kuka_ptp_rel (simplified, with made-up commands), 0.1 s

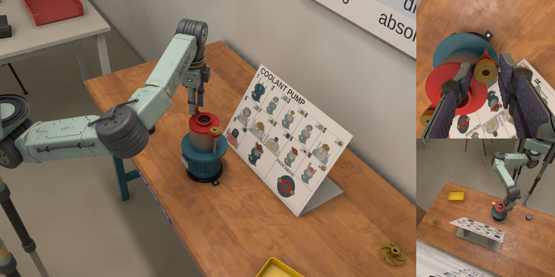R joints 46 110 -80 91 -70 100 -95, 744 21 985, 0 0 -100, 61 80 0, 33. Torso joints 613. Base. Camera 390 -959 1809, 28 68 -68, 93 -38 0

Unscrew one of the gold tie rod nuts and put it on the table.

PTP_REL {A1 0.13, A2 1.20, A3 -1.10, A4 -0.10, A5 1.10, A6 -0.96, A7 11.96}
